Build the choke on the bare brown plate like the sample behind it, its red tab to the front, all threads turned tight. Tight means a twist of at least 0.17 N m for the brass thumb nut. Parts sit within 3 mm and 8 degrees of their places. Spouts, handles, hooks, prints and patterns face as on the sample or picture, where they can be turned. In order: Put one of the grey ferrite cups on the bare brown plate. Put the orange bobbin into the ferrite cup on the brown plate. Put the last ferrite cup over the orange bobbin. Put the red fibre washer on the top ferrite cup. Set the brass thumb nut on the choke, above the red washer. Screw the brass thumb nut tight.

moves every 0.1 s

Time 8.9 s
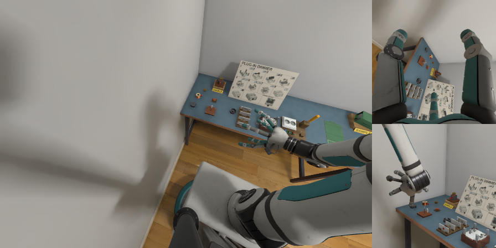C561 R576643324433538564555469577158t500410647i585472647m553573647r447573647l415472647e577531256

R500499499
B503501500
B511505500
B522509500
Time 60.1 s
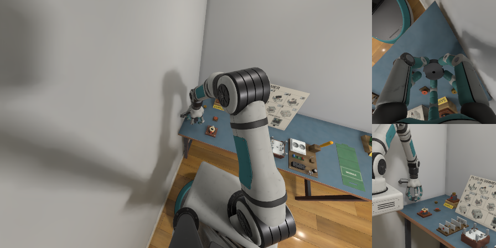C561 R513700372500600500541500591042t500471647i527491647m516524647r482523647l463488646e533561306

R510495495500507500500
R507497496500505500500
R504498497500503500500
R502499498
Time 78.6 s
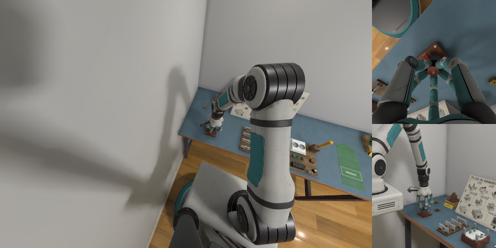C561 R543706359503600500541498591025t500478647i518494646m511516646r488516647l478493646e547557305

Rt500497500m503505501r497506500l498499500
Ri504498501m503504501r497505501
Rt500501500m503504501l502500500
Ri503499501l503501500
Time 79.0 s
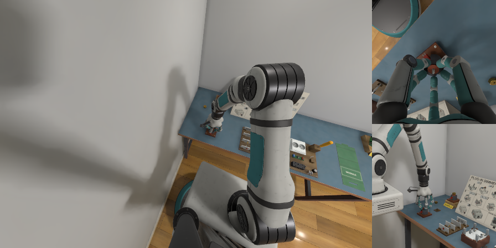C561 R543706359502600501541499591034t500476647i521493645m514519646r484522647l476492646e547557305

Rr500499500
Rm502503502r501498500l502501500
Rm502502502
R501497499t500498500i505498502m503505502r500501500l498499500
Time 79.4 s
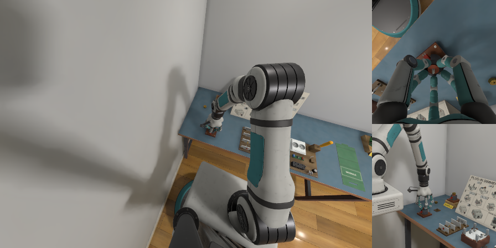C561 R543706359502600501541499591033t500476647i522493645m514520646r485521647l479493646e547557305

R501494499i506498502m504505502r500501500l497499501
R500489499t500498500i502499501m502502500
R500485498i499501500m499498499
R500485498
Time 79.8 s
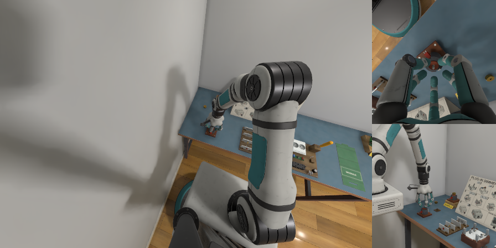C561 R543701359502600501541498591037t500474647i526492647m516523647r485521647l476492647e547554303

R500488500500498500500
R500490506500495500500
R499491512500492500500
R497493520500489500500
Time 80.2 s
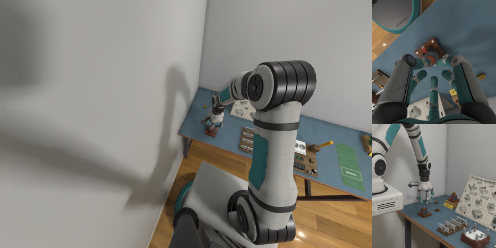C561 R543698363502600501532499595037t500474647i525492647m516521647r485521647l476492647e547553302

R496495529500485500500
R495496536499483501500
R494497540499482501500
R494499542500482501500
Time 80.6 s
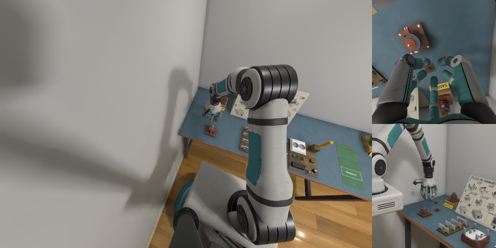C561 R541696377502600500510500600037t500474647i525492647m516521647r485521647l476492647e546559308

R494499543500482501500
R494499543501481500500
R494500542501481500500
R495501538500482501500
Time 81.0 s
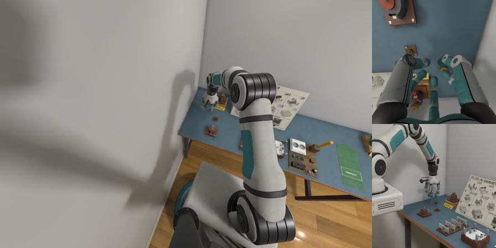C561 R537697399501600500478501597037t500474647i525492647m516521647r485521647l476492647e545572316

R496504534500483501500
R496507528501485501500
R497509520501487501500
R498509513501490500500
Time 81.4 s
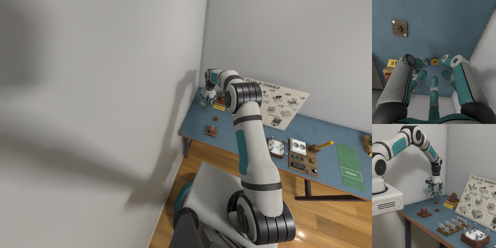C561 R536700410500600499458501591037t500474647i525492647m516521647r485521647l476492647e545586322

R499510508501492500500
R500509503501494500500
R501506500501496500500
R500502499
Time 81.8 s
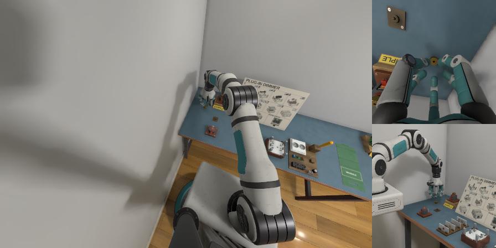C561 R535704412500600500449500586037t500474647i525492647m516521647r485521647l476492647e544591323

R500500499
hold
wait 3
R501502499
R501507500
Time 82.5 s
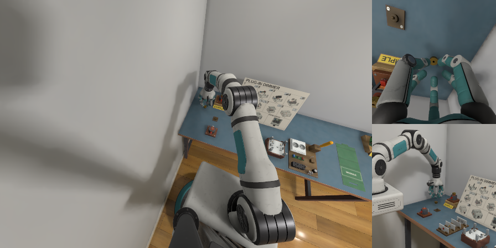C561 R535705413500600500449500586037t500474647i525492647m516521647r485521647l476492647e544592323

R501515500
R501520500
R501520499
R501516499
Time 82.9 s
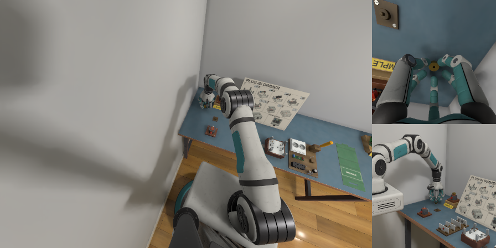C561 R535712413500600500449500586037t500474647i525492647m516521647r485521647l476492647e544599325

R501511498
R500506498
R500502498
hold
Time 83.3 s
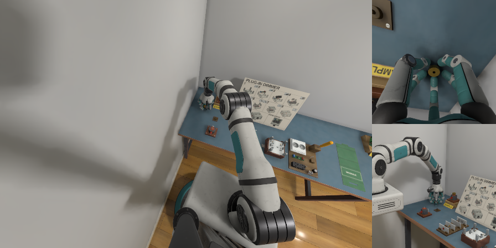C561 R535717413500600500449500586037t500474647i525492647m516521647r485521647l476492647e544602325

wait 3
Rt500503500i496501500m498497500r502496500l503501500
Rt500505500i495501500m497496500r503495500l505501500
Rt500505500i494502500m497496500r503495500
Rt500505500i494502500m497496500r504495500l505502500
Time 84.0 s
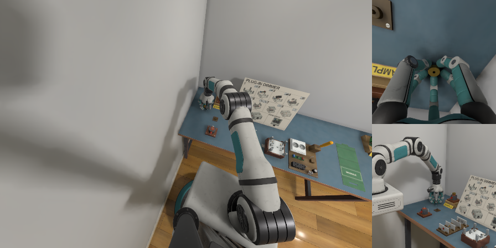C561 R535717413500600500449500586028t500478647i521493647m513518647r487517647l480493647e544602325

Rt500505500i494502500m497496500r504495500l505502500
Rt500505500i494502499m497496500r504495499l505502500
Rt500501500i499500499m497495500r501498499l500500499
Rt500503498i493502496m497496497r504494496l506502497
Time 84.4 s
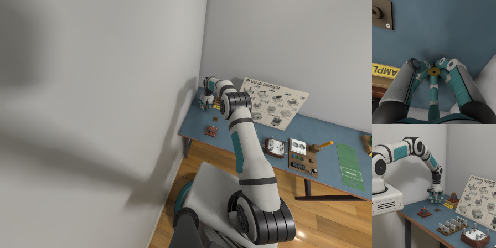C561 R535717413500600500449500586021t500482647i518494648m511515648r489515648l482494648e544602325

Rt500508495i486504493m493491493r508489493l513504493
Rt500513492i481506489m490486489r512484489l519506489
Rt500513493i480506489m489486490r512484489l519506489
hold
hold
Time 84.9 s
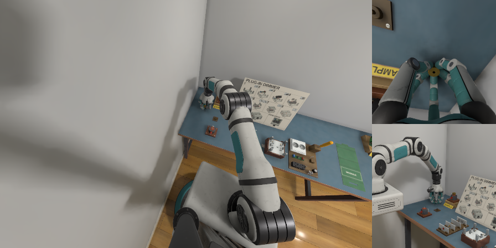C561 R535717413500600500449500586018t500483646i517495647m510514646r490513647l483495646e544602325

R501494499
R501490499l519505489
R500487499
R500486498499499500500
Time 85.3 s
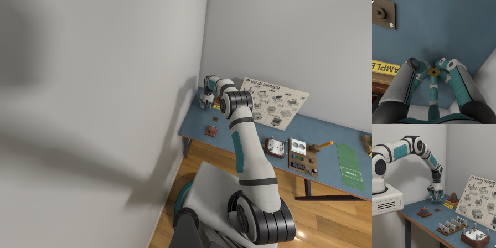C561 R535714413500600501449500586018t500483646i517495647m510514646r490513647l483495646e544599325

R500483498499497500500
R501482497500494500500
R501479495500491501500
R502476493500488501500
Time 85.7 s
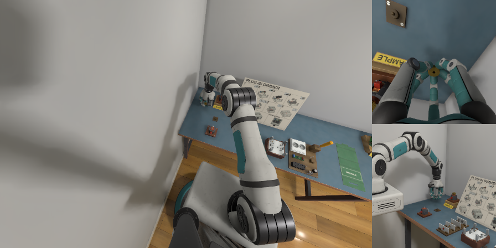C561 R536706412500600500442500581018t500483646i517495647m510514646r490513647l483495646e545593324

R502480490500488500500i480504488r512485489l519504489
R502486487500489500500
R502491487500490500500
R502494489500492500500
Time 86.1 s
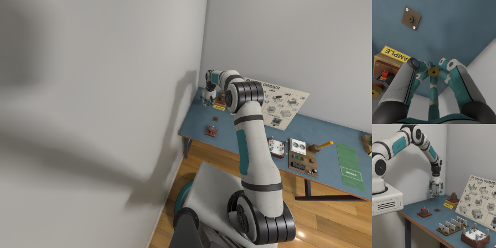C561 R536700408500600500429500570018t500483646i517495647m510514646r490513647l483495647e545584321

R501497492500495500500
R501498494500497500500
hold
hold
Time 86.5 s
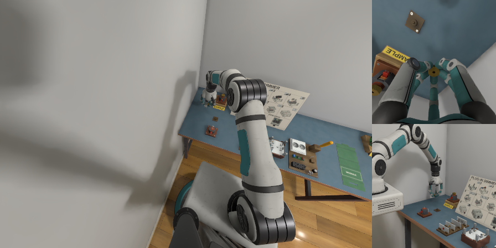C561 R537700406500600500425500566018t500483646i517495647m510514646r490513647l483495647e545581320

hold
R501497498500499500500
R501494496501497500500
R501492491503495500500
R502491486505492500500
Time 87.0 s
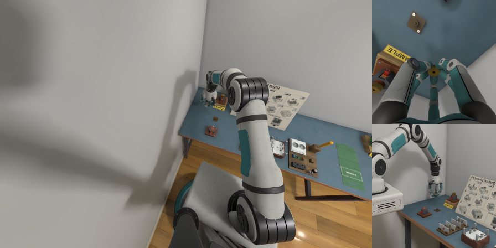C561 R537698404500600502422499563018t500483646i517495647m510514646r490513647l483495647e545578318

R503492479507489500500
R505494472508486500500
R506496466507484499500t500513493i480503489m489488491r513485489
R506497462507483498500
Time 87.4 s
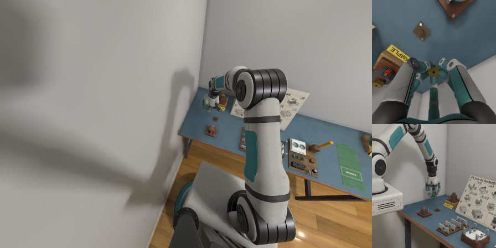C561 R539696393499599513411493545018t500483646i517495647m510514646r490513647l483495647e546564311

R505498460506482498500
R506499459505483497500
R506499460504483497500
R506499461503483497500
